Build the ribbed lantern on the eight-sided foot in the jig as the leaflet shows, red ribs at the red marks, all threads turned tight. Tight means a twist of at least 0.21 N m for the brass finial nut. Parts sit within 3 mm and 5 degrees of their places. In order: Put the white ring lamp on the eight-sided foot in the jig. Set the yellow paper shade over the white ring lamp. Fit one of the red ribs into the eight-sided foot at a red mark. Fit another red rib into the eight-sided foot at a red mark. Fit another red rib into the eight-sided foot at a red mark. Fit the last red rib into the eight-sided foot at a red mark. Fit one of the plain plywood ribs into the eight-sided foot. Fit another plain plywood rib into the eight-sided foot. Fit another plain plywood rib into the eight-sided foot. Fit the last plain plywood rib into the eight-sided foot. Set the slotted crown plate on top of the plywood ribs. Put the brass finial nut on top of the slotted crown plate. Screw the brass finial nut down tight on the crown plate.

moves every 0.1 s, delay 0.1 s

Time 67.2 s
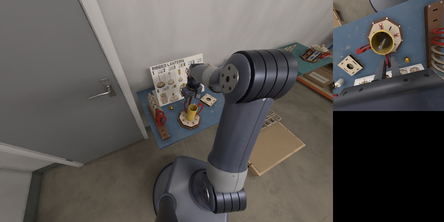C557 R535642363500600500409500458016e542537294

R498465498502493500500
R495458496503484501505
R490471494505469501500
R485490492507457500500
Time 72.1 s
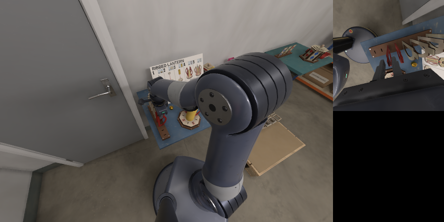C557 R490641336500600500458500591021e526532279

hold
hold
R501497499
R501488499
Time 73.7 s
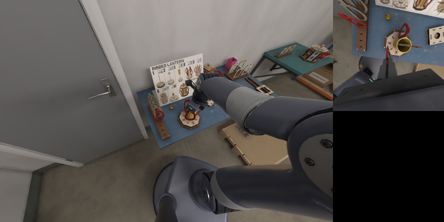C557 R536625335495599514571493570004e545524254

R518520519490521498500
R505524516495509498500
R501522506
R500513500
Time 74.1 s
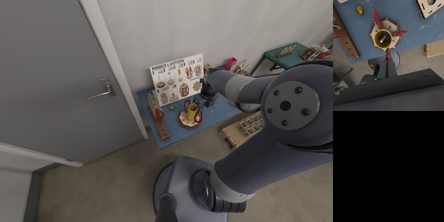C557 R547632339500600500591500542004e546526269

R500504499
hold
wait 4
R500500500
R499502502
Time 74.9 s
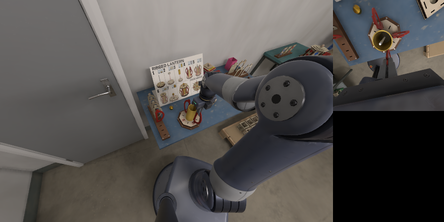C557 R547636340500600500591500542004e546527272

R498503503500501501500
R498504502
R499504501500500500500
R500505500
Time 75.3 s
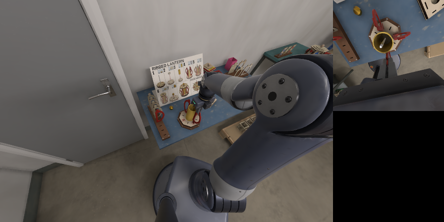C557 R546637341500600500591500542004e546527274

R501505499
R501505499
R500505499
R500506499
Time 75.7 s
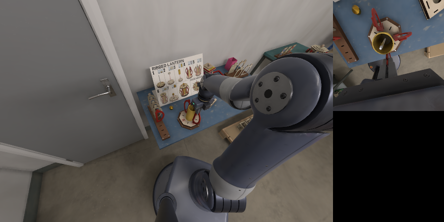C557 R546640341500600500591500542004e546528275

R501505499
R501505499
R501505500
R500503500
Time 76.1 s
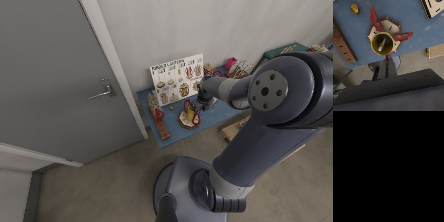C557 R546642341500600500591500542004e546528277

hold
hold
R501499499500500500512
hold
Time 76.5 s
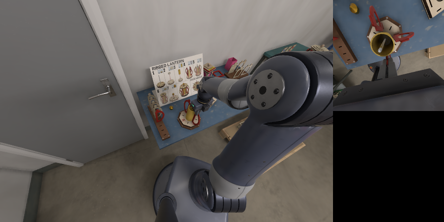C557 R546643341500600500591500542004e546529278

hold
hold
hold
R500494499
